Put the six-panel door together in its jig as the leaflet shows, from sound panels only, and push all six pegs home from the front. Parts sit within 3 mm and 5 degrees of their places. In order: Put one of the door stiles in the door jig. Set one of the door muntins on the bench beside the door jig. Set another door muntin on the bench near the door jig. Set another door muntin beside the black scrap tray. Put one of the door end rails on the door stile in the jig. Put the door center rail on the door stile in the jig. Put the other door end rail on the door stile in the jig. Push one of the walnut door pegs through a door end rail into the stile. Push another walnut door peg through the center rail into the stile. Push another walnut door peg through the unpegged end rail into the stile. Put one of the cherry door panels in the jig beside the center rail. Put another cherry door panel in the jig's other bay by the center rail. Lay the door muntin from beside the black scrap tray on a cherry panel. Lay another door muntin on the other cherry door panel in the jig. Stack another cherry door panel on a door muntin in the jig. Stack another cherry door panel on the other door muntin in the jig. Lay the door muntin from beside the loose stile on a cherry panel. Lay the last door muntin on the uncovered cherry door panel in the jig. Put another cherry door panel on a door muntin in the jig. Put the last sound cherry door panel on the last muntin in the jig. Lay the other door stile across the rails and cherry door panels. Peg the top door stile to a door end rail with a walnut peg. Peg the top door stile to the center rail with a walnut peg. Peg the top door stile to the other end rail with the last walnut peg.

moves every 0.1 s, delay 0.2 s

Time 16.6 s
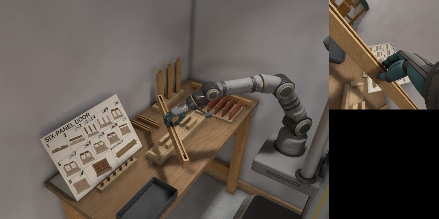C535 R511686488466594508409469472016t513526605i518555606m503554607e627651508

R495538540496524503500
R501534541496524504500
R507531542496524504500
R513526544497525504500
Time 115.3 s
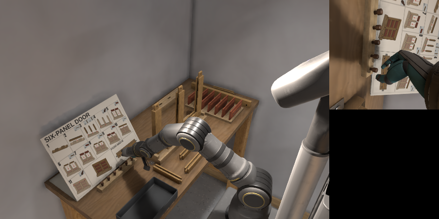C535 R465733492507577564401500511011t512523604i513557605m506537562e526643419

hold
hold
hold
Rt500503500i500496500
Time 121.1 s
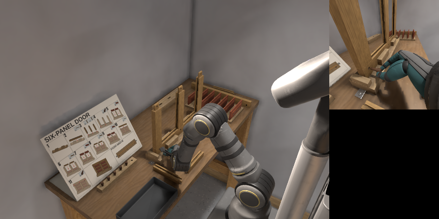C535 R506732494440565547558496581002t514528604i514548605m506538553e539633424

R499500501
R498501502
R497501503499500499500
R496500504
R495500504
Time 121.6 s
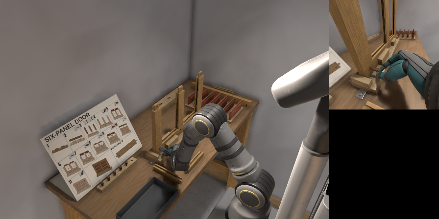C535 R505732494440565547559496581002t514529604i514549605m506538553e539634424

R495500504
hold
hold
hold
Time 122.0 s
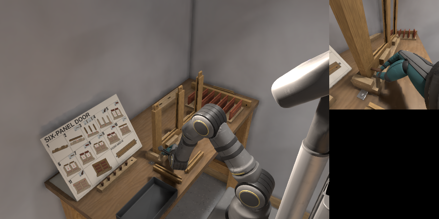C535 R504732495440565546559496581002t514529604i514549605m506538553e538634424

hold
R497500503
R493500505
R490500507
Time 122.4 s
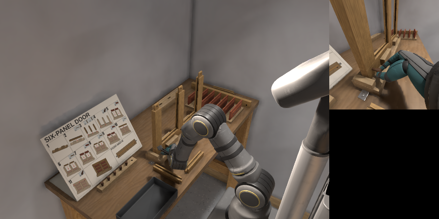C535 R503732496440565546559496581002t514529604i514549605m506538553e538634424

R490499508
R493499506500499500500
hold
hold
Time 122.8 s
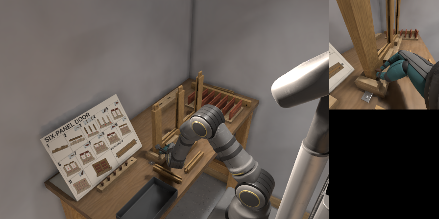C535 R501732497440566546559496581002t514529604i514549605m506538553e537635425

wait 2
Rt500506498i501494498
Rt501500500i500499500
Rt500499500i500501500
Rt500498500i500502500
Rt500498500i500502500
Rt500497500i500503500
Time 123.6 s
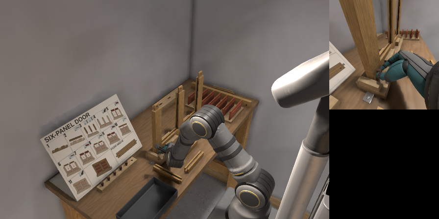C535 R500732498440565546558496581005t514527605i513550606m506538553e537636425

Rt500492500i500509500m500499503
Rt499494500i499508500
Rm500499506
Rm500499506
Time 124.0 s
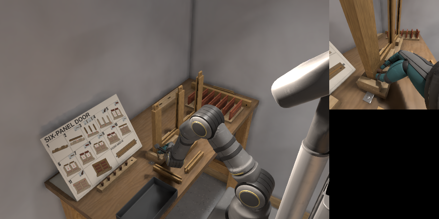C535 R500732498440565546558496581012t513522605i513556606m506537554e537636425

Rt500499500m499500505
Rm500499503
Rm500500502
hold
hold
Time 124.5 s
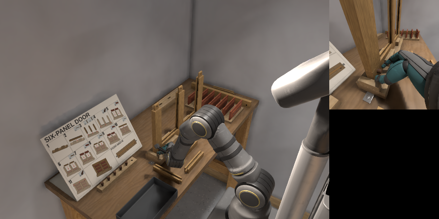C535 R500732498440565546558496581016t513519605i513560606m506536562e537636425

hold
R501500500
R502500499
R506500496
R512500492
R515499488500499497500
R515497486500496493500
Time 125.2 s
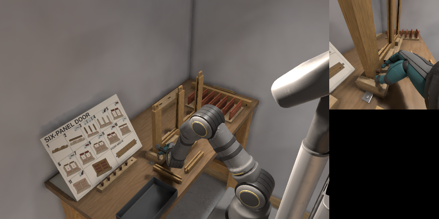C535 R501732497440565546558496581016t513519605i513560606m506536562e537635425

R510495483500493488500
R502491481500490484500
R494490479500489481500
R488489479500487479500
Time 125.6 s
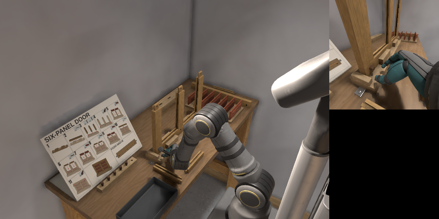C535 R505731493443570543554492584016t513519605i513560606m506536562e539633423

R483490481500487478500
R480492483500487478500
R478494485500487478500
R477496488500486478500
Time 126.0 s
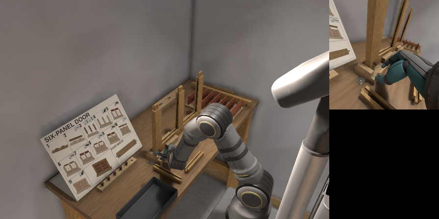C535 R503729487453580537542483589016t513519605i513560606m506536562e541629417

R476498490500486477500
R475500492500486477500
R474501494500486478500
R474503496500486478500
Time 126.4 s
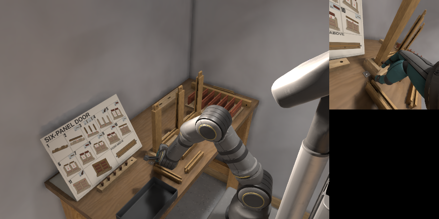C535 R495728482471590531521474594016t513519605i513560606m506536562e540628414

R475504498500486478500
R475504499501486478500
R475504500501486478500
R474503501501487478500
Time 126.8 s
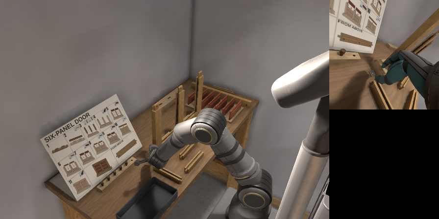C535 R489729481486595529503472596016t513519605i513560606m506536562e536631413

R474502502500487478500
R474502503500487478500
R474501503500486478500
R474501503500486478500
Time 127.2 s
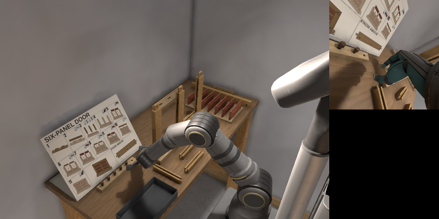C535 R480730481508596529480473594016t513519605i513560606m506536562e532635414

R473500504500486478500
R472499504500486478500
R471499504501486478500
R471498504501486478500
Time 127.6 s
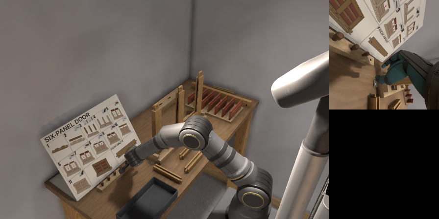C535 R472730482526591531461481590016t513519605i513560606m506536562e528640417

R471499503501487479500
R473500503500488480500
R477503503500490483500
R484507502500492488500
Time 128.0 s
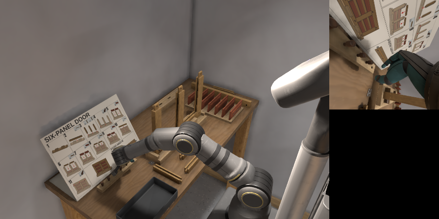C535 R464729484542583536445491583016t513519605i513560606m506536562e523648420

R490508501500495492500
R495506500500497496500
hold
hold
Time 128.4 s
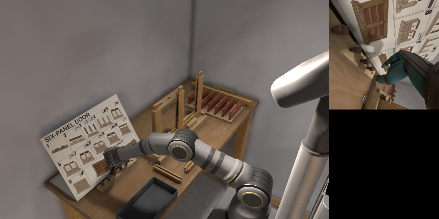C535 R459731484550577540438499579016t513519605i513560606m506536562e519657422

hold
hold
R501505501t500502499i500497499
R501511501t500506499i501492499m500500499
R501515501t500501500i500497500m499500500
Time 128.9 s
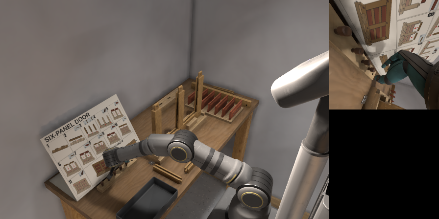C535 R458732484550577540437500578016t513519605i513560606m506536562e519658422

R501515501t500504499i500495499m500500499
R501510501t500499500i500501500m500500501
Rt500500501i500501500
Rt500499501
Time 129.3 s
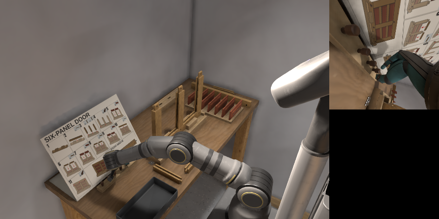C535 R459736484550577540438500578010t513523604i513554605m505536561e518660422

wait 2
Rt500503500i500498500
Rt500506500i500496500
Ri500496500
Rt500505500i500496500
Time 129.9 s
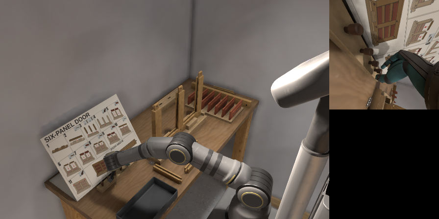C535 R459737484550577540437500578011t513522605i513556605m505536562e518661422

Rt500505500i500496500
Rt500505500i501495500
Rt500503499i500498499
Rt501507497i501493497m500500498
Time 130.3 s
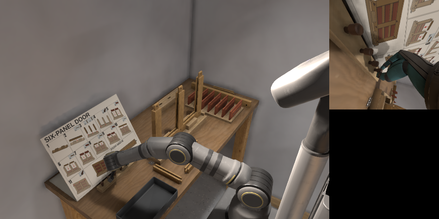C535 R459737484550577540437500578004t513528605i513552605m505536562e518661422

Rt501511496i502489496m500500497
Rt501512496i502489496
R500499500i502489496m500500497
R500494500m500500497
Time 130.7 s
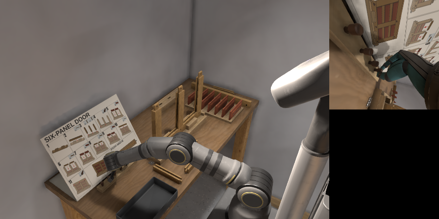C535 R459737484550577540437500578001t513529604i513550605m506536561e518661422

R500488500
R501482500m500500497
R502480499500500501500
R509482495500501503500
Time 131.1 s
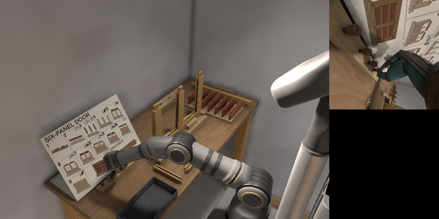C535 R458736484550577540437500578001t513530604i514550605m506536558e518660422

R517485491501503507500m500500498
R529486486501505511500
R540485484502507515500e523452481
R549483485502509519500m500501498e529450478
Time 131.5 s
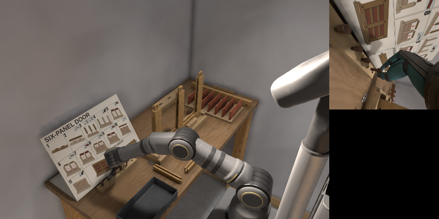C535 R460731483549577540438499578001t513530604i514550605m506536556e520654421

R554482489502511521500
R556482495502512522500
R556482501502512523500
R554483507502512523500
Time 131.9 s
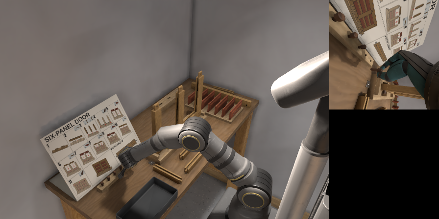C535 R471726479538584540444487582001t513530604i514549605m506537554e528639415

R552484512502512523500
R549486517502512523500
R547487521502512523500t502512496i501490497
R544489524502511523500
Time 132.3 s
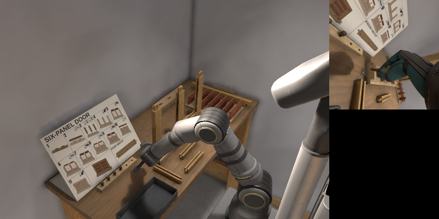C535 R487721479521590538460472587001t513530604i514549605m506537553e540628411

R543490527502511523500
R541493530503511523500
R539495532503511523500t500507497i501493497
R537497535503512523500t500506498
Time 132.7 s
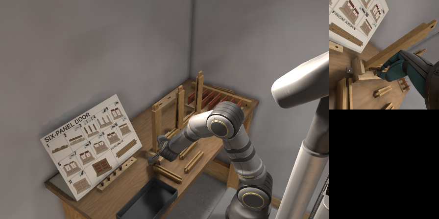C535 R502716486501592540482461590000t514535603i514545604m506537553e548623411

R535499536502512523500t499498502i500501502m500499510
R534502538502511523500
R532505539503511523500t499500502i500500502
R531509541503511523500i500496500
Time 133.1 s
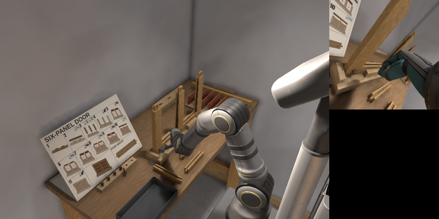C535 R514715496484589544503456590000t514535603i514545604m506537554e552623415

R529511540503511523500t500505498i501494498m499500500
R521509530t501511496i502488496m500500497
R512506517501504510500t501513495i502487495
Rt500505499i500495499m500500497
